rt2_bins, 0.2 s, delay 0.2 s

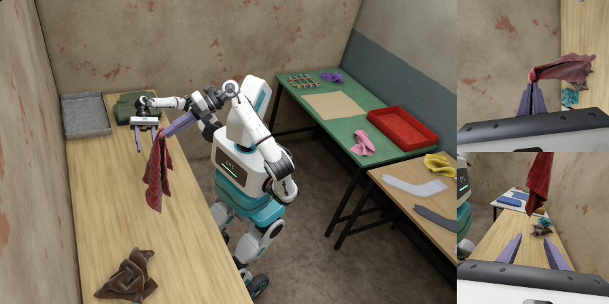R 366 -327 1074, 41 85 -33, 91 -39 14, 59. L 440 -36 1396, 81 -25 -53, -52 11 -85, 4. Base. Camera 939 748 2134, -54 -53 -66, -76 64 11

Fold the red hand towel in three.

0 128 128 128 128 128 128 136 128 125 129 129 126 128 255 128 128 128
